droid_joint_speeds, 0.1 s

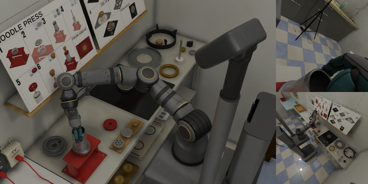R joints -159 -71 -90 68 -34 93 -83, 448 218 205, -1 1 -100, -70 71 1, 54, tips 13 2 104, 18 67 105, 4 68 105. Torso joints 536. Base. Camera -151 801 1186, 36 -63 -69, -87 -49 0

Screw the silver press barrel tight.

[0.08, 0.05, 0.01, 0.12, 0.00, -0.15, 0.15, 0.41, 0.000, 0.000, 0.000, 0.000, -0.015, 0.000, 0.000, -0.016, 0.000, 0.000, 0.000, 0.000, 0.00]
